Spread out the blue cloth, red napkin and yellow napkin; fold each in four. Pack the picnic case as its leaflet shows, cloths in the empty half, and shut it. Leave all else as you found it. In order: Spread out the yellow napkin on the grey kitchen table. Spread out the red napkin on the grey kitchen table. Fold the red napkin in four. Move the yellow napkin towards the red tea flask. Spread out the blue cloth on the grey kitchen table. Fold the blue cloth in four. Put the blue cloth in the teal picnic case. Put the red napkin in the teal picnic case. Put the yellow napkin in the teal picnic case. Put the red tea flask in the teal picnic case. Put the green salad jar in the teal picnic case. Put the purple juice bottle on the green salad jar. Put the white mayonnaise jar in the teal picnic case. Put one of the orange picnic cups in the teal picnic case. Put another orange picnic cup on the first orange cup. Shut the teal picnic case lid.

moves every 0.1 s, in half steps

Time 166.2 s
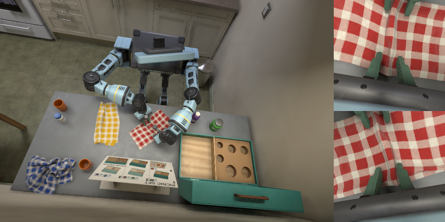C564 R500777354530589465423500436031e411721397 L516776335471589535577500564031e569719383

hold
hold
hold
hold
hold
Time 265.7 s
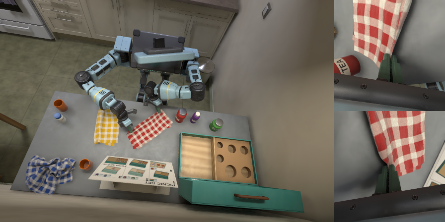C564 R474775337536584459555446436003e394735407 L520775377536584459446555564002e574707385

R496498503500500500523 L497498505500500500523
R495496507 L493496507
R492494512500500500510 L492492510500500500512
R488488514503500504500 L488488512503500504500
R485482517505500505508 L485482515505500505508
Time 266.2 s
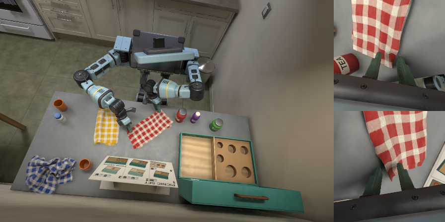C564 R472773339534585460556447436038e392734408 L518773380534585460445553565038e572707386

R485470519510500508500 L485472517510500508500
R483460519514500512506 L483462519514500512506
R488450514517500515500 L487452515517500515500
R492444512519500517506 L490446510519498517506
R497442507522500518500 L495442505522498518500
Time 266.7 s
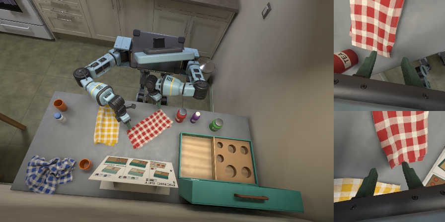C564 R468761343523593473561464429052e395726406 L515761384523593473439536571052e577704387

R500444502522500518503 L498444500522500518503
R502456500519500517500 L502456498517500517500
R500470498515500513500 L502472500515500513500
L500486500
R498496500
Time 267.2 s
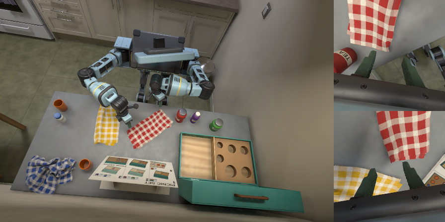C564 R468753343513598485564481426055e405718401 L515752383512598485436519574055e585704388

R498500500500500500500
R500500500
hold
R502500500502502500500 L501502496500502502500
R502500502502506500500 L502502491500506502500
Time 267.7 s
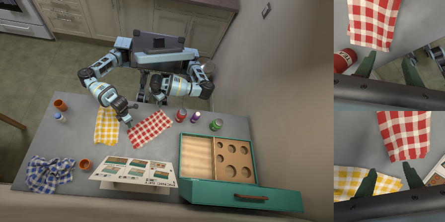C564 R468753343513598486563481425055e405718401 L515752383512598485437519575055e585704388

R507500503504510497500 L505502483503510504500
R509500504506514497500 L507500474503514506500
R511500506507520495500 L511500463501520508500e531512502
R514500508509526494500 L514500457502526510500
R514500508509530494500 L517500452504530511500
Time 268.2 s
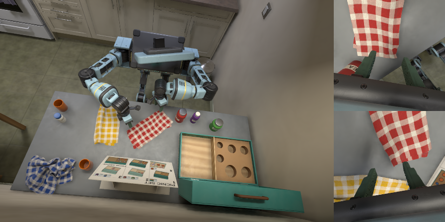C564 R471753345514598490548484414055e406718400 L518752374503599486451513586055e591708388

R516502507511530492500 L519502448505532513500
R518502509511530492500 L518502446503532514500
R518500509511532492500 L517502448502532512500
R518498509511532492500 L517500448504532511500
R516500507511530492500 L517500448504532511500
